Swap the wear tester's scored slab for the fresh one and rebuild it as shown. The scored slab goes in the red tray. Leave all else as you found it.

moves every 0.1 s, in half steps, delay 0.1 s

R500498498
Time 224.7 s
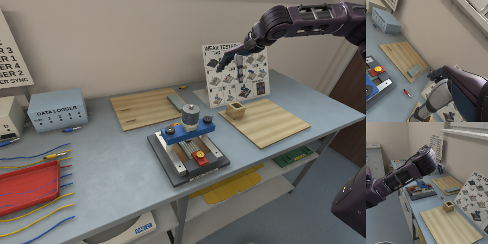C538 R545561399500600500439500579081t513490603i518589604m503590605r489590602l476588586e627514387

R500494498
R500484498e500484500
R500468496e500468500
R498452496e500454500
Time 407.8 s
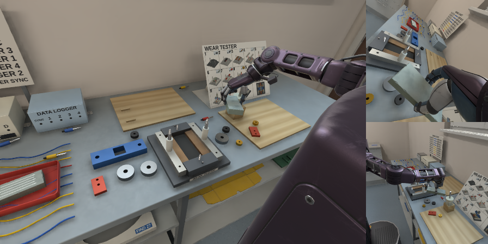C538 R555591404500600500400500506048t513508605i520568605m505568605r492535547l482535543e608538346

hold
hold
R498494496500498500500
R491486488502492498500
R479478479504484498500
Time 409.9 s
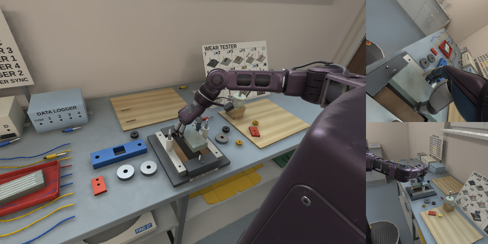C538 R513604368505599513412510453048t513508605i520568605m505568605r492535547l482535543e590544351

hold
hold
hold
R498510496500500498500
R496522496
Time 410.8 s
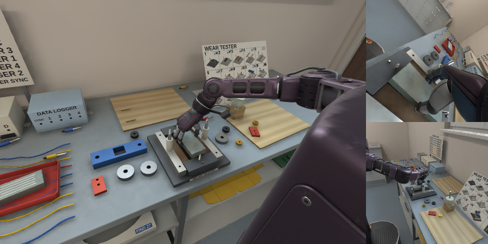C538 R512610368506599513413511452048t513508605i520568605m505568605r492535547l482535543e588547351

R502510494
R500510494
R494506492
R489502491500500502500
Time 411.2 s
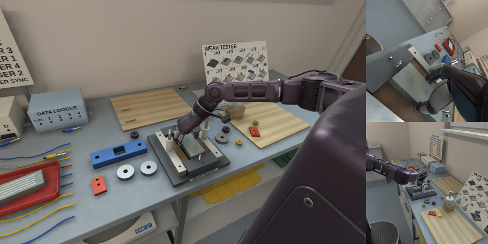C538 R513613368503598517412511453048t513508605i520568605m505568605r492535547l482535543e589549350

R494500492496500508500
R502502498493500514500
R506506502493500514500
R506508502495500510500
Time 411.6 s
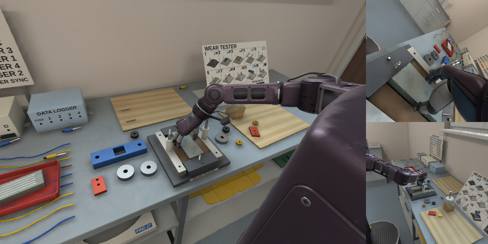C538 R511614367499599515412506453048t513508605i520568605m505568605r492535547l482535543e590550350

R502504498
hold
hold
R500500498t500522497i499489499m500489498
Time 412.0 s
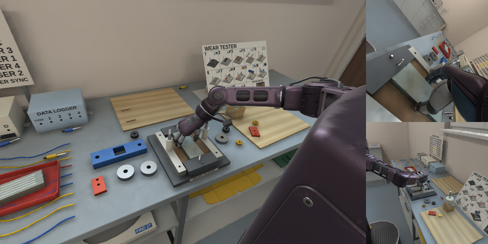C538 R512615368494599512412500453048t513508605i520568605m505568605r492535547l482535543e591552349

Rt500501500i501500500m500499500
Rt500498500i500502500m500502500
Rt500497500i500504500m500504500
R500496496t500491499i500511500m500510500r500500501l500500501
R500492498t500491499i500514500m500510500r500498503l500500503
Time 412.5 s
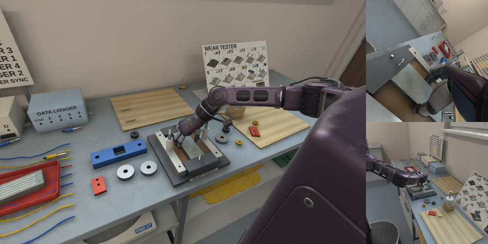C538 R512615368494599512412500453055t513504605i520571605m506571606r492535547l482535543e591552349

R500476498t500496499i500509499m500505499r500499505l500499503
R498456498t500501500i499500500r500499503l501497503
R498424498t500503500i500496500r500500502l501498503e515460509
R498400498498500498500r500500502l500499503e515448511
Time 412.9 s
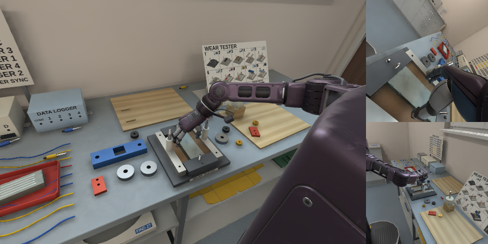C538 R512609368494599512412501453069t513498604i520580605m506578605r492534552l482533547e592550349

R496382496496500498500e509440514
R490382493r500500502
R463402476496500498500r500500502l501500501
R434430458494498496500
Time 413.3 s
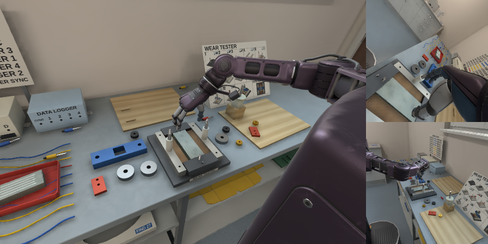C538 R511588367495599511412501453066t513500604i520578605m506578605r492534554l482533549e594540351

R411478445494498496500
R401518439496500498500
R398544437496500498500e412520505
R400548437496500498500e410522499
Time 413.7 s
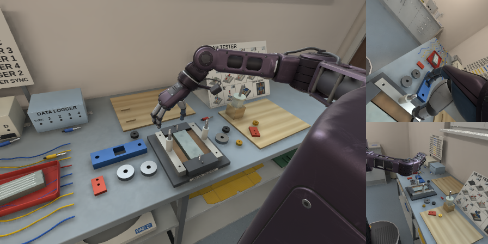C538 R494585357497600507412501452066t513500604i520578605m506578605r492534555l482533550e582538354

R402550437e407524493
R400552435498500500500e405532485
R400552435496500500500e403530479
R400552437
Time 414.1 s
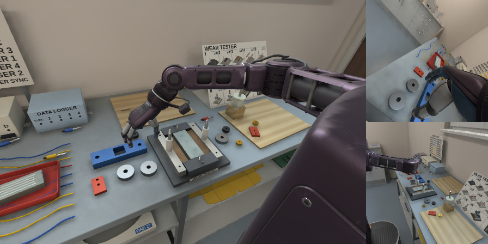C538 R476594345498600505412501452066t513500604i520578605m506578605r492534555l483533550e563543353

R402554437498500498500
R402554437498502498500
R409562441
R417570448498500500500
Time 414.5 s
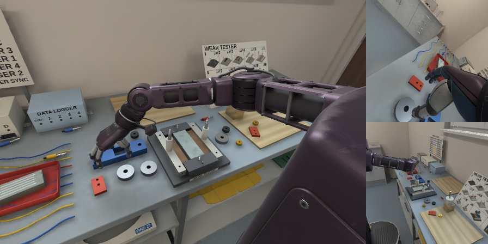C538 R457605334500600502412501452066t513500604i520578605m506578605r492534555l483533550e544549346

R442572461498500500500
R467562478498500500500
R487540491
hold
